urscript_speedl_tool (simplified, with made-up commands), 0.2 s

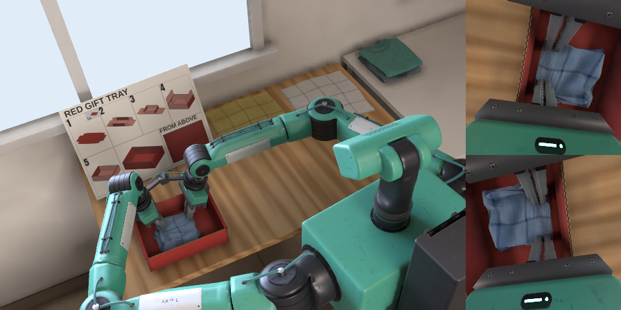R -251 1261 971, -27 95 -11, -39 0 92, 6. L -330 1261 944, 27 96 12, 41 0 -91, 3. Base. Camera 2040, -7 72 69, 100 9 0

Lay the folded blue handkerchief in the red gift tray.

right: speedl(in_tool([0.007, 0.003, -0.020, 0.00, -0.03, 0.14]), a=5)
right: rq_move(243)
left: speedl(in_tool([0.005, -0.001, -0.019, -0.05, 0.00, 0.13]), a=5)
left: rq_move(242)
set_base([0.000, 0.000, 0.00])
